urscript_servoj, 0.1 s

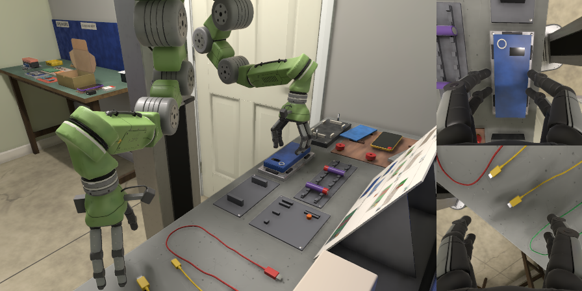R joints 71 -21 80 53 61 -146 43, 220 -570 83, 3 2 -100, 58 -82 0, 126, tips 18 -74 147, 18 74 147, -18 74 147, -18 -74 147. L joints -19 -54 96 63 58 -130 57, 363 51 70, -4 -18 -98, -98 20 0, 62, tips 19 38 146, 18 -40 147, -18 -39 147, -18 39 146. Torso joints 724. Base. Camera 638 -876 537, -46 77 -44, 87 50 -3
servoj([1.2345, -0.3711, 1.3884, 0.9293, 1.0604, -2.5480, 0.7575]) # right
rq_move(0) # right
set_thumb([0.018, -0.074, 0.147]) # right
set_index([0.018, 0.074, 0.147]) # right
set_middle([-0.018, 0.074, 0.147]) # right
set_ring([-0.018, -0.074, 0.147]) # right
servoj([-0.3323, -0.9401, 1.6799, 1.0966, 1.0097, -2.2712, 1.0011]) # left
rq_move(130) # left
set_thumb([0.019, 0.038, 0.146]) # left
set_index([0.018, -0.040, 0.147]) # left
set_middle([-0.018, -0.039, 0.147]) # left
set_ring([-0.018, 0.039, 0.146]) # left
set_torso([0.724])
set_base([0.000, 0.000, 0.0000])

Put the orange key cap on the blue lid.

servoj([1.2339, -0.3698, 1.3872, 0.9286, 1.0597, -2.5474, 0.7575]) # right
servoj([-0.3768, -0.8177, 1.6609, 0.9903, 1.0177, -2.2396, 1.0300]) # left
rq_move(169) # left
set_thumb([0.019, 0.027, 0.146]) # left
set_index([0.018, -0.028, 0.147]) # left
set_middle([-0.018, -0.027, 0.147]) # left
set_ring([-0.018, 0.027, 0.146]) # left
set_base([0.000, 0.000, 0.0001])
